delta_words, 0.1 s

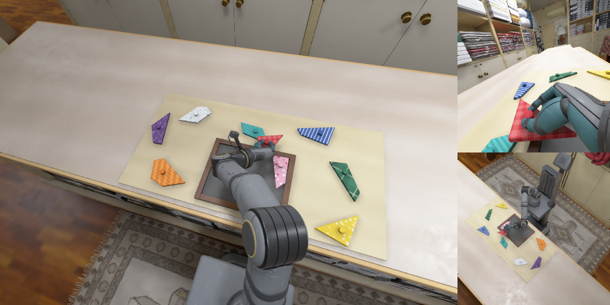R 89 666 395, 24 54 80, 96 1 -29, 7, tips 13 24 104, 14 50 106, 6 38 53. Base. Camera 1642, -6 88 48, 100 7 0

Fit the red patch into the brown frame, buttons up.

R left 65 down 1 near 2 tipnear 1 cw 7 close 7t501511497i501490497m500500500 B500500500
